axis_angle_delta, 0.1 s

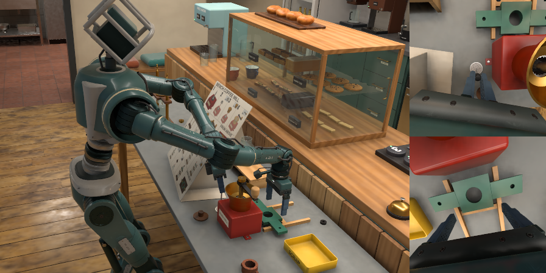R 569 -308 63, -1 -1 -100, 1 100 -1, 104. L 391 -195 103, 20 -5 -98, -26 -97 0, 13. Base. Camera -217 -1519 982, 34 84 -42, 93 -36 3

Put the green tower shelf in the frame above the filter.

right position: 0.1 -0.1 -0.7; rotation: 0.00 0.00 1.00 0.5
left position: 0.0 0.0 0.0; gripper: 0.8
base: 0.0 0.0 0.0
